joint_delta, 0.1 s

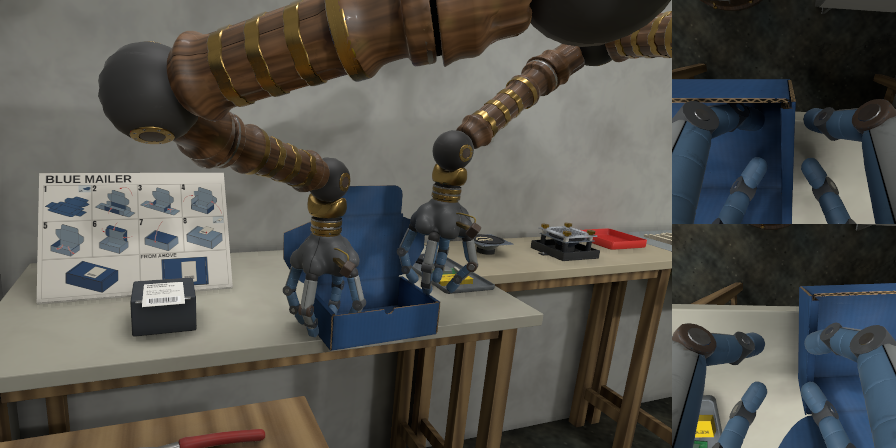R joints 25 98 -125 113 81 -52 53, 566 -58 91, 3 4 -100, 81 58 5, 61, tips 0 -40 179, 42 1 179, 0 41 179, -41 0 179. L joints 48 77 -114 108 69 -72 13, 592 199 35, 0 0 -100, -61 80 0, 61, tips 0 41 179, 40 0 179, 0 -40 179, -41 0 179. Torso joints 451. Base. Camera -192 643 457, 84 -49 -24, -50 -87 5

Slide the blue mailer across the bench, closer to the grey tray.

R492497495498489497514499t500500500i511503504m500500500r500500500 L510526519527525488508501t500500501i500500500m500500500r500500500 B500500500
